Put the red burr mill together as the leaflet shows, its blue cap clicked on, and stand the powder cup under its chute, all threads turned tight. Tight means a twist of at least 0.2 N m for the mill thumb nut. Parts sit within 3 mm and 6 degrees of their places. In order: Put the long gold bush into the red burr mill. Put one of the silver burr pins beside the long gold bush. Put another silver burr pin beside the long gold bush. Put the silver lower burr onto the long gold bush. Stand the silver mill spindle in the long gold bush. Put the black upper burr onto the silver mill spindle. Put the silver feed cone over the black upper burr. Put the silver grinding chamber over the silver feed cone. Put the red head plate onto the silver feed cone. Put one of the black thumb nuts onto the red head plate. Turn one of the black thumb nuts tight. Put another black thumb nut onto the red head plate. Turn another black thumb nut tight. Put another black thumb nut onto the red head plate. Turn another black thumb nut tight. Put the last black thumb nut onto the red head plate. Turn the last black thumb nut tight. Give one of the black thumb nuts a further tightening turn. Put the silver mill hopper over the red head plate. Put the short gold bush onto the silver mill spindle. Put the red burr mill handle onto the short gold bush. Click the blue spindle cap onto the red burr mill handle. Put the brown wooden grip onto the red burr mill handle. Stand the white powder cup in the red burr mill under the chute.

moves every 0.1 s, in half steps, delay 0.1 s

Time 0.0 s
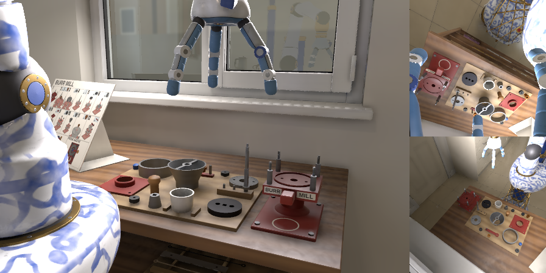C513 R507509384501600501409500542142t500418647i571541647m429541647e441427341

hold
B503497500
B511491500
B517487500
B516487500
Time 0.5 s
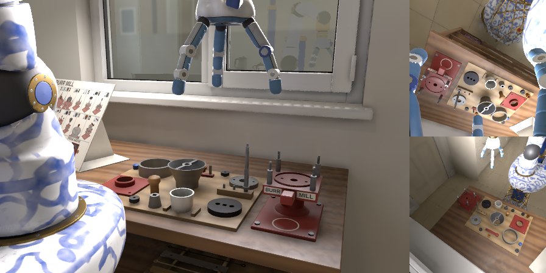C513 R512509386501600501409500542142t500418647i571541647m429541647e445427344

B508493500
hold
hold
hold
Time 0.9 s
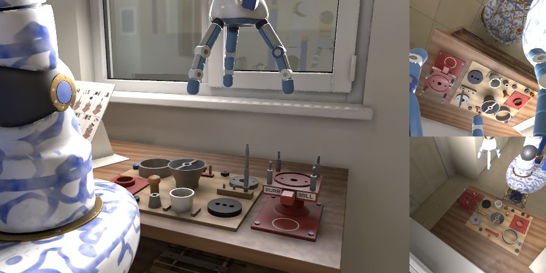C513 R514509387501600501409500542142t500418647i571541647m429541647e448427345

hold
hold
hold
hold
R489506509t500505500i495497500m505497500
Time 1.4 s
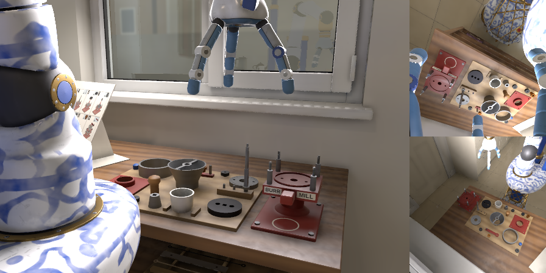C513 R515509387501600501409500542142t500418647i571541647m429541647e448427345

R476514520t500511500i491495500m509495500
R460522531t500512500i490494500m510494500
R449526538t500510499i491495499m509495499
R441532545t500507500i491495500m509495500
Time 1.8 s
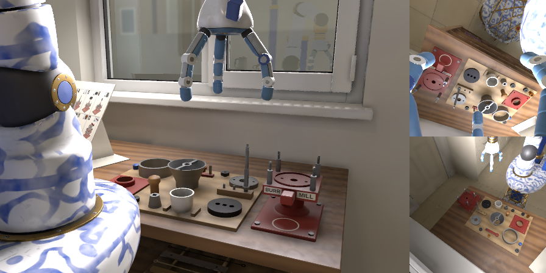C513 R507514393501600500409501542122t500431647i560534647m440534647e447427343

R438536549t500505500i490495500m510495500
R436536551t500505500i490494500m510494500
R436534549t500506500i490494500m510494500
R436536549t500507500i490494500m510494500
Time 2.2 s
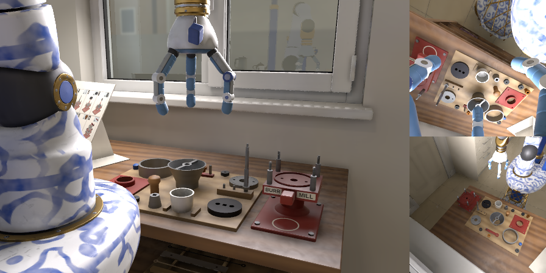C513 R491522405501600500409501542097t500439647i547527647m453527647e447427345

R438536549500500502500t500508500i490494500m510494500
R436536549t500509500i490494500m510494500
R436536551t500509500i490494500m509494500
R438536549t500509500i496497500m504497500
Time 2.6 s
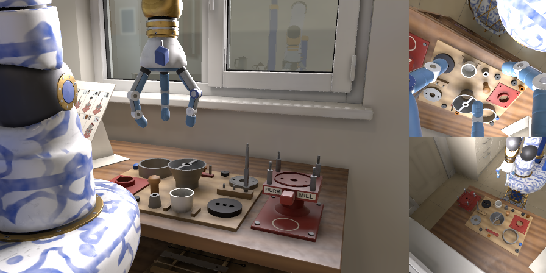C513 R477530416501600499409501542072t500450647i535520647m464520647e448426353

R438538549t500509500i496498500m504498500
R436538549t500507500i499500500m501500500
R438538549t500506499i489494497m511494497
R442536547t500502500i499499500m501499500
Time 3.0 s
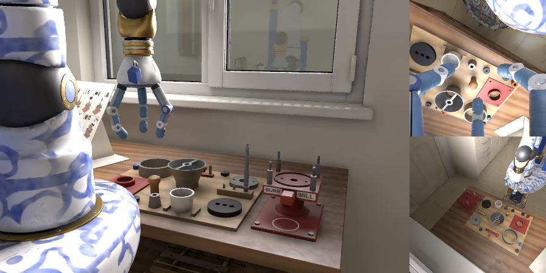C513 R465538426501600500409501541062t500458647i532519646m467519646e448426364

R449534542t500502500i498499500m502499500
R462528531t500503500i504502501m496502501
R476520522t500503500
R489510511
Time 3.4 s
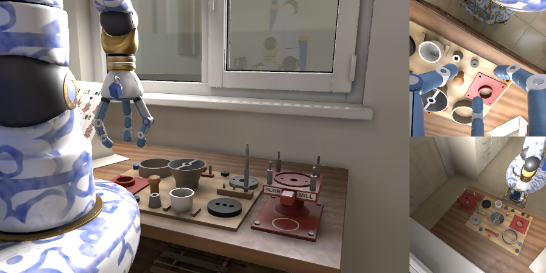C513 R457544433500600500409500541059t500461646i532518646m468518646e447427374

hold
hold
R500500500
R498502500t500502500i498499500m502499500
R489510507500498500500t500508500i493496500m507496500
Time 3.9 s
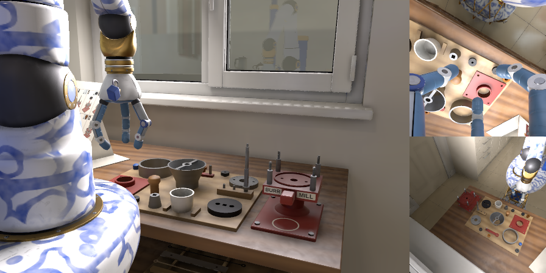C513 R456545433500600500409500541059t500462646i532519646m467519646e446427374

R475520518500494500500t500512500i490494500m510494500
R460534531500474500500t500502499i497498499m503498499
R449544540500454500500t500511497i486492495m515492495
R441552545500440502500t500504500i497499500m503499500
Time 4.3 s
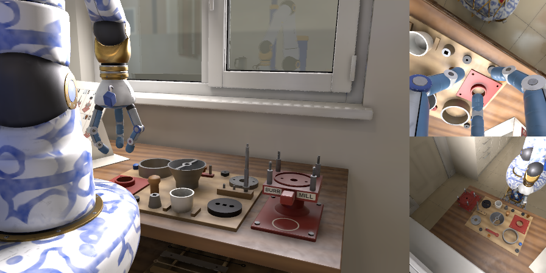C513 R448552439501600500403501524040t500471646i524513645m476514645e444430385

R437556545500434502500t500507499i492495498m508495498
R439556543502436502500t500514495i483490492m517490492
R447550538502446502500t500500501i500500501m501500500
R462540529502466502500t500495502i507504503m493504503
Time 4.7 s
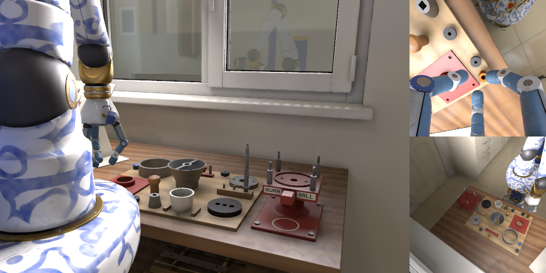C513 R437562448500600499401500483013t500483643i511506641m489506641e441436400

R475530518502484500500t500491504m488507506
R489516509
hold
R500500500
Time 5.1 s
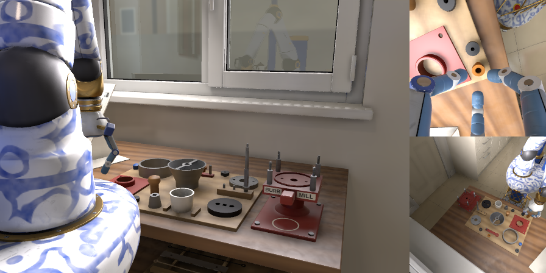C513 R432568451501600500404501472034t500475647i522512646m479512647e440439405

hold
R500502500
R502514498
R502528496
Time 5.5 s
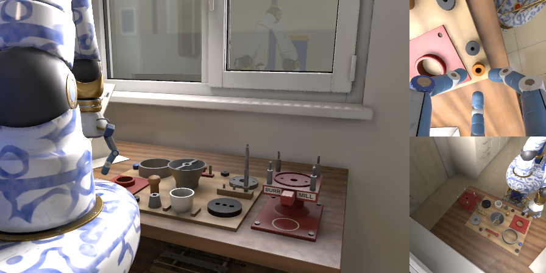C513 R432569451500600500404500472035t500474647i522512646m478513647e440440406

R500536498
R500536500500500502500
R500528500
R500520500
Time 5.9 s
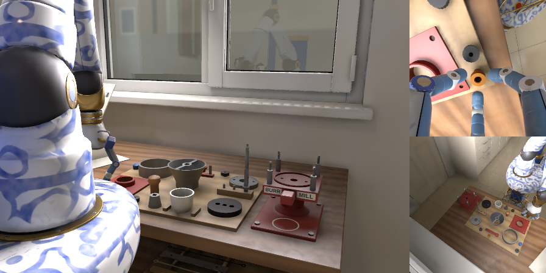C513 R432576451500600500404500472035t500474647i522512646m478513647e440444411

hold
R500502500
hold
Rt500506500i496498501m505497500
Rt500512500i491495501m510494500
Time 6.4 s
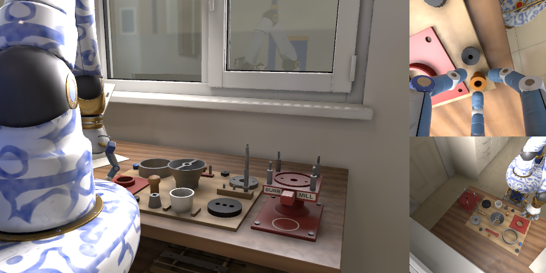C513 R432577451500600500404500472035t500474647i522513646m478513647e439444412

Rt500513500i490494500m511494500
Rt500503499i497498499m503498499
Rt500508495i489494493m512493493
Rt500516490i479488486m521488485
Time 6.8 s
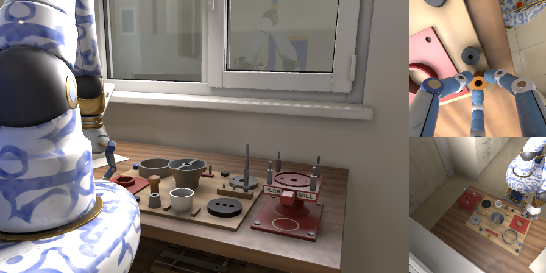C513 R432577451500600500404500472021t500483647i517509647m484509648e439444412

Rt500521488i474486483m525485482
hold
hold
hold
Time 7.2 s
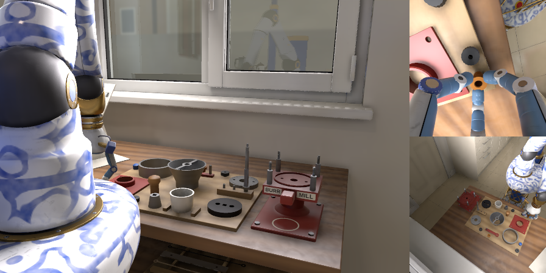C513 R432577451500600500404500472017t500484646i516508646m486509646e439444412

R508482497
R522462496
R548452492500504500500e519470460
R573450490500508500500
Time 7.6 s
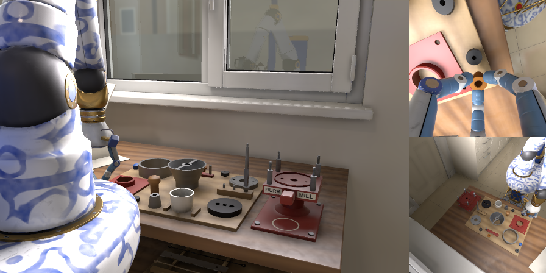C513 R437571450500600500404500473017t500484646i516508646m486509646e442440406

R587454487500512500500
R595458486498516500500
R599462486498518498500
R601466486500520498500
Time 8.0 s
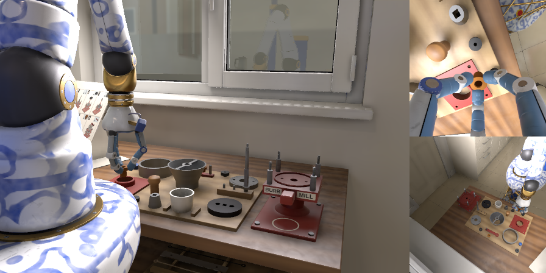C513 R458562447500600500401500484017t500484646i516508646m486509646e451435398

R599470484500522500500
R599470484498522500500
R601472486498522498500
R601474486500522498500
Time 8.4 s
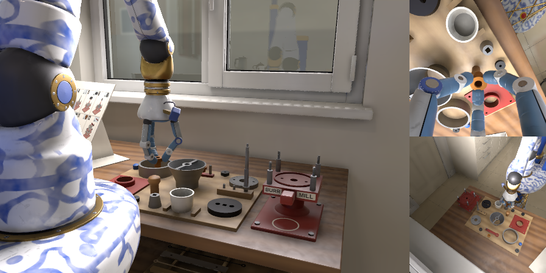C513 R482554443499600500400499503017t500484646i516508646m486509646e457434393

R601474486500522498500
R603474486500522498500
R603476486500522500500m523484484
R605476486500522500500e529510508
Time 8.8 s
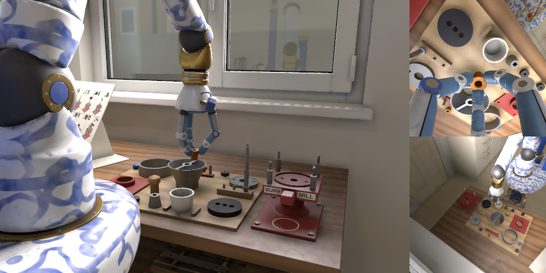C513 R502549440499600500402499517017t500484646i516508646m486508646e464435392

R605478484500522498500
R601480484500522498500
R605480484500522498500
R603482486500518498500
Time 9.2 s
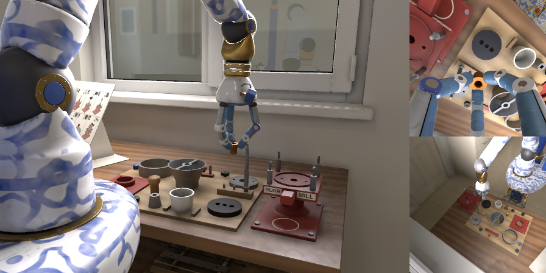C513 R524545437499600500406499533017t500484646i515509646m486508646e472438394

R601484486500514500500
R593486487500510500500
R573492488
R552496492
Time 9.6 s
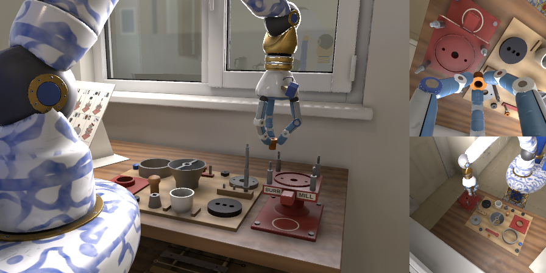C513 R545542433499600500408499540017t500484646i515509646m486508646e482444396

R526500496
hold
hold
hold
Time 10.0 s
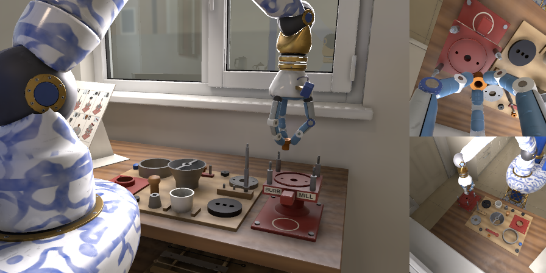C513 R547542433499600500408500540017t500484646i515509646m486508646e484445396

R508516499
R514534499
R522552500502502498500
R524564498
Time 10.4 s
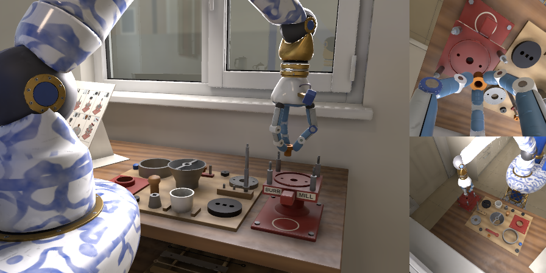C513 R550549433500600500409500541017t500484646i515509646m486508646e488448398

R520556496
R512542499
R504522500
hold
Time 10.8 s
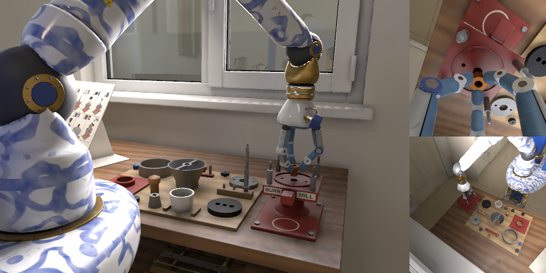C513 R553558433500600500409500541017t500484646i515509646m486508646e492453400

hold
hold
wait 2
R500504500
R502508500m524486483
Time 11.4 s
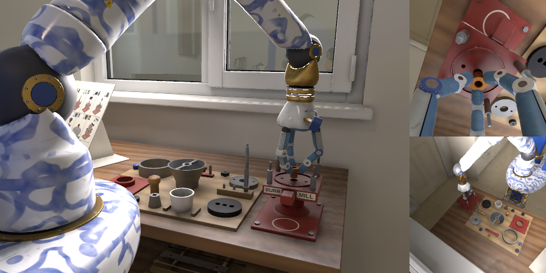C513 R553558433501600500409500541017t500484646i515509646m486508646e492453400

R502510500e499506508
R500508500
R498510498
R500510500
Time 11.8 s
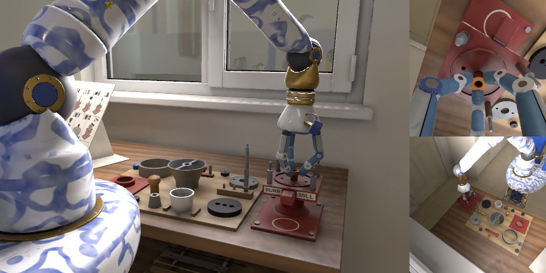C513 R553560433501600500409500541017t500484646i515509646m486508646e493454402

R500510500
R500508500
hold
R500502500t500515493i481490489m519488489
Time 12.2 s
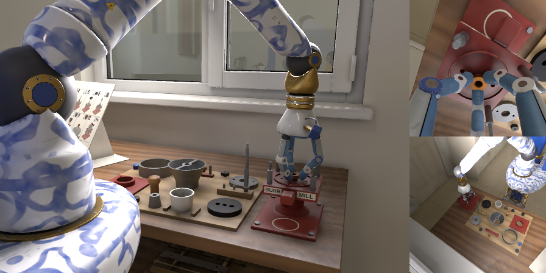C513 R553563433500600500409500541017t500484646i515509646m486508646e493455402

R500500500t500505498i493496497m507496497
R500498500t500499500i501500500m499500500
R500496500t500499500i501501500m499501500
Rt500499499i501501499m499501499
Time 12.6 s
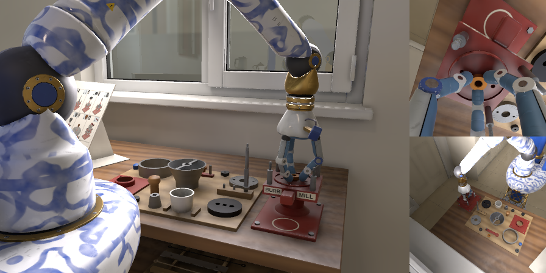C513 R553563433500600500409500541020t500483646i517509646m484509647e493455402

Rt500498499i501501499m499501499
Rt500495500i504502500m496502500
Rt500494500m496502500
Rt500496501
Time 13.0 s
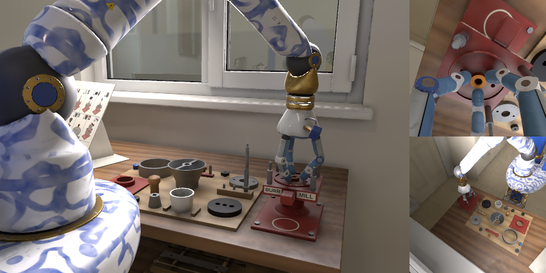C513 R553562433501600500409500541029t500478646i520511646m481511646e493455402

hold
Rm499501501
R500496500
R498480500t500499500
R492460505t500503500i498499500m502498500
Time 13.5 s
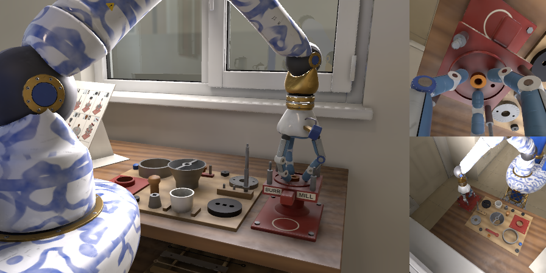C513 R553562433501600500409500541032t500476647i521512646m479512647e492454401

R477442512500506500500t500505500i496498501m505497500
R462430523500516500500i496498500
R442430533500528500500t500505500i496498500m505497500
R431440540498536502500t500502499i496498498m504498498
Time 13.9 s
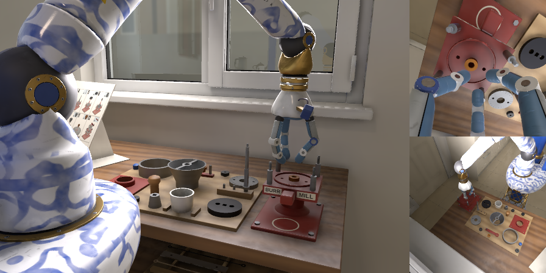C513 R547549436501600501413500548024t500481647i518510647m483510647e483447400

R421452544498540502500t500507497i490495496m510494495
R417470547498540502500t500501500i499499500m502499499
R416496549500542500500t500505499i495497498m506497498
R419522547500540500500t500507497i492496496m508495496
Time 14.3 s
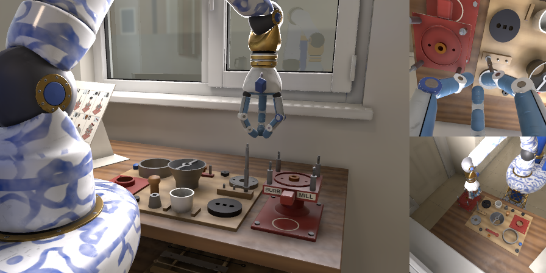C513 R530540446501600501431500572012t500485645i512507645m489506644e471442401

R433552537500540502500t500498501i502502502m496502502e469512535
R448576528500540502500i505503503e481524544
R466588521500534500500
R479586512500526500500
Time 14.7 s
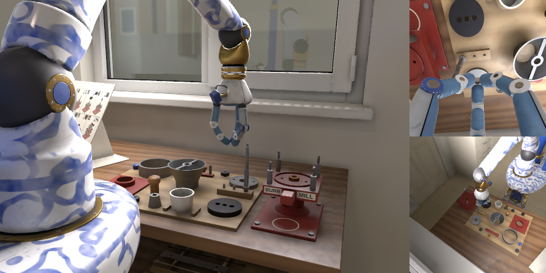C513 R516553454500600501455500589014t500484646i513508646m488507646e467446409

R490568503500514500500
R496548500500506500500
R500524500
hold
